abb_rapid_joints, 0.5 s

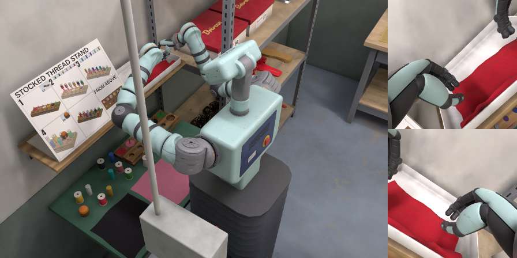R joints 51 17 10 105 73 -132 68, 551 -202 494, 19 27 -94, 98 1 20, 12, tips 13 28 104, 18 52 105, 4 53 105. L joints 89 22 -54 82 82 -108 106, 542 -61 494, 10 -12 -99, -99 2 -10, 14, tips 13 -26 104, 18 -52 105, 3 -54 105. Torso joints 401. Base. Camera -525 885 1544, 45 -55 -71, -79 -62 -2
T_ROB_R: MoveAbsJ [51.3,16.9,9.5,105.5,72.6,-132.1,67.8], vmax, fine, tool0;
T_ROB_R: g_MoveTo 12.1;
T_ROB_R: Set_thumb [13.1,28.2,103.8];
T_ROB_R: Set_index [17.8,52.3,104.7];
T_ROB_R: Set_middle [3.7,53.4,104.8];
T_ROB_L: MoveAbsJ [88.6,22.0,-53.6,82.5,82.3,-108.4,105.7], vmax, fine, tool0;
T_ROB_L: g_MoveTo 13.9;
T_ROB_L: Set_thumb [12.9,-26.3,103.9];
T_ROB_L: Set_index [17.7,-51.9,104.8];
T_ROB_L: Set_middle [3.4,-53.7,105.0];
Set_torso [400.5];
Set_base [0.0,0.0,0.0];

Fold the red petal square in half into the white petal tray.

T_ROB_R: MoveAbsJ [54.6,18.1,9.1,98.1,71.3,-129.6,64.2], vmax, fine, tool0;
T_ROB_R: g_MoveTo 13.2;
T_ROB_R: Set_thumb [13.1,26.4,103.8];
T_ROB_R: Set_index [17.9,53.1,105.1];
T_ROB_R: Set_middle [3.7,52.1,104.8];
T_ROB_L: MoveAbsJ [90.7,20.4,-53.5,74.3,84.7,-109.0,99.0], vmax, fine, tool0;
T_ROB_L: Set_thumb [13.1,-25.7,104.1];
T_ROB_L: Set_index [17.7,-52.7,104.9];
T_ROB_L: Set_middle [3.4,-53.1,105.8];
Set_base [-0.1,0.0,0.0];
